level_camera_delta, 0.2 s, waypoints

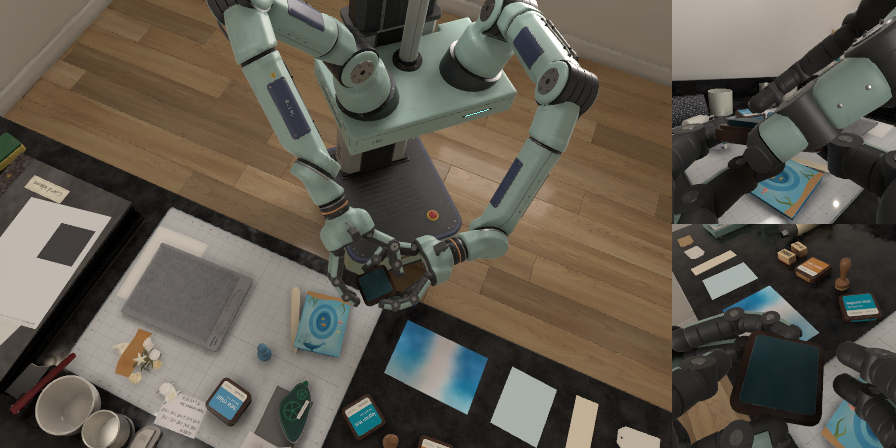R 110 1089 411, 46 62 -63, -87 18 -46, 89, tips 0 -57 177, 15 54 178, -15 55 178. L 118 1111 422, -93 3 -38, -38 -11 92, 43, tips 0 34 175, 15 -53 178, -15 -10 171. Camera 2149, 2 89 45, 100 -3 0

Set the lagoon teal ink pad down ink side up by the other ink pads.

R500500500500500500496t500503500i500497500m500496500 L500500500500500500485t500471490i500546489m500500499
